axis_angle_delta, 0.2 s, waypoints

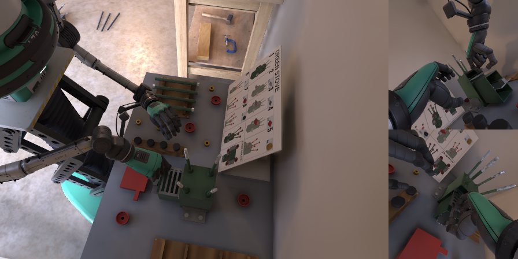R 357 -115 113, 11 -9 -99, 99 1 11, 7, tips 18 32 107, 17 64 108, 6 44 67, -10 40 59, -19 34 62. L 372 15 127, 64 -65 -42, -29 30 -91, 60, tips 15 -9 124, 21 -85 126, 4 -85 125, -12 -85 122, -27 -87 110. Base. Camera 512 -371 883, -7 49 -87, 99 17 2

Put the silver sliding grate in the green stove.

right position: 1.3 0.0 0.0; rotation: -0.27 -0.96 -0.04 0.2; gripper: 0.0; thumb: 0.3 2.3 -1.4; index: 0.5 -2.2 -1.4; middle: 0.0 0.0 0.0; ring: 0.0 0.0 0.0; little: 0.1 0.0 0.0
left gripper: 6.0; thumb: 0.0 0.1 0.0; index: 0.0 0.0 0.0; middle: 0.0 -0.1 0.0; ring: 0.0 0.0 0.0; little: 0.0 0.0 0.0
base: 0.0 0.0 0.0
